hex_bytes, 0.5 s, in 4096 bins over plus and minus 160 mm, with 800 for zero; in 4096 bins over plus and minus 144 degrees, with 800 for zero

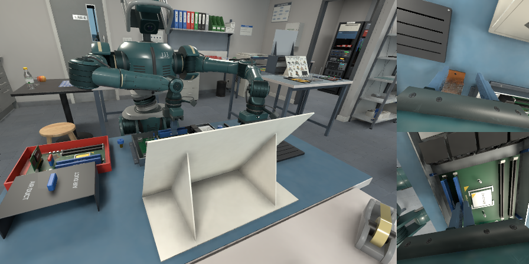R -91 375 752, -1 100 0, 43 1 -91, 5. L 229 363 691, -1 100 1, -90 0 -43, 63. Base. Camera 419, 2 44 90, 100 -5 0

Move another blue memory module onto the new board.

8018007F6800800800D228008008008008008006C5800800800
